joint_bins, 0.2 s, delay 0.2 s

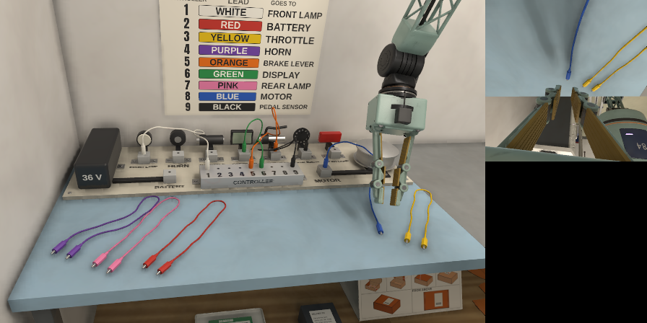R joints -18 50 113 26 49 10, 519 280 947, -54 17 -82, -26 -97 -3, 27. Torso joints 252. Base. Camera -120 771 1414, 86 -17 -49, -16 -99 6

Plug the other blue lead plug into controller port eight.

128 133 123 127 134 129 38 128 128 128 128
